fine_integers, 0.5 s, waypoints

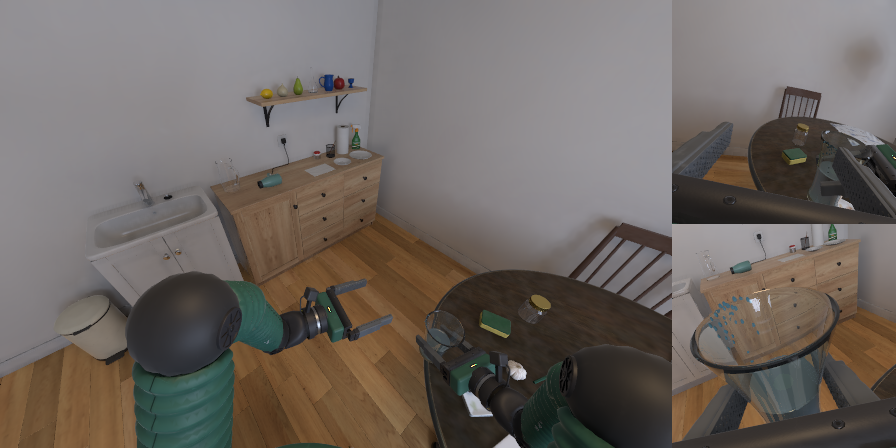R 495 -149 173, 74 56 -38, 61 -79 0, 72. L 485 25 285, 65 -75 -13, -76 -65 2, 110. Base. Head 16 38. Camera 115 19 819, 76 22 -62, 28 -96 0
49536,-14901,17318,-22226,-7564,-14944,7179,48506,2520,28529,18342,-8196,16020,11000,0,0,0,2813,6640

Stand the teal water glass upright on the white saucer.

49530,-14823,17387,-22216,-7553,-14943,6572,48511,2593,28512,18325,-8195,16005,11000,12752,5846,774,2800,6644
